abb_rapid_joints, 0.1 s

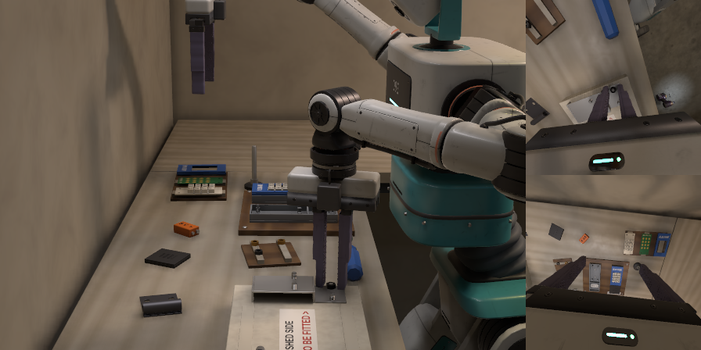R joints 131 23 -110 69 -55 102 -130, 500 -160 268, 0 0 -100, -13 -99 0, 128. L joints 125 84 -116 134 -81 94 -58, 306 333 53, 0 0 -100, -95 31 0, 21. Torso joints 302. Base. Camera 471 1493 560, -5 -96 -28, -100 5 0
T_ROB_R: MoveAbsJ [131.1,23.3,-109.7,69.2,-54.7,101.8,-129.8], vmax, fine, tool0;
T_ROB_R: g_MoveTo 128.0;
T_ROB_L: MoveAbsJ [124.8,83.7,-115.9,134.0,-81.4,93.9,-58.5], vmax, fine, tool0;
T_ROB_L: g_MoveTo 21.0;
Set_torso [302.2];
Set_base [0.0,0.0,0.0];

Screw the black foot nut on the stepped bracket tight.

T_ROB_L: MoveAbsJ [126.8,83.5,-118.1,133.9,-81.3,93.6,-31.1], vmax, fine, tool0;
Set_base [-0.1,0.0,0.0];
